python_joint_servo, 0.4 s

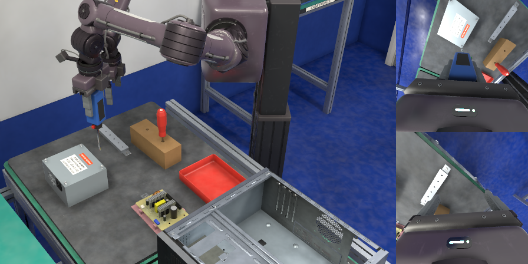R joints 106 19 -118 102 -65 10 -1, 448 -59 123, 0 0 -100, -13 -99 0, 110. L joints 146 54 -135 110 -83 29 108, 445 305 309, 1 -1 -100, -46 -89 0, 42. Torso joints 752. Base. Camera 179 1555 1183, -2 -79 -61, -100 1 2
right.servo_j([1.846, 0.339, -2.055, 1.783, -1.137, 0.169, -0.023])
right.gripper.move(0.110)
left.servo_j([2.548, 0.935, -2.350, 1.916, -1.451, 0.505, 1.888])
left.gripper.move(0.042)
torso.move(0.752)
base.move(0.000, 0.000, 0.000)

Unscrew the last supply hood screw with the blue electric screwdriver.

right.servo_j([1.847, 0.337, -2.054, 1.781, -1.138, 0.171, -0.023])
left.servo_j([2.695, 0.836, -2.434, 1.854, -1.469, 0.653, 1.832])
left.gripper.move(0.032)
torso.move(0.751)
